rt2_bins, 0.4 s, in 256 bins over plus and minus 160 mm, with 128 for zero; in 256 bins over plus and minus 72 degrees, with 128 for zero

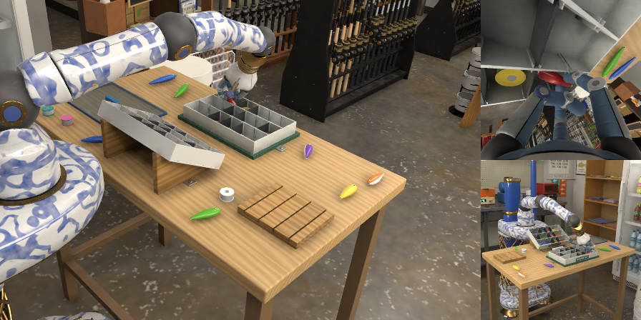R 730 92 41, 11 50 -86, 7 86 51, 21, tips 0 28 102, 12 6 147, -13 6 147. Base. Camera -226 -801 647, 64 56 -53, 68 -73 6

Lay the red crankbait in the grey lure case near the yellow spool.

0 128 128 128 128 128 128 211 128 128 126 133 131 129 122 130 130 128 128 128
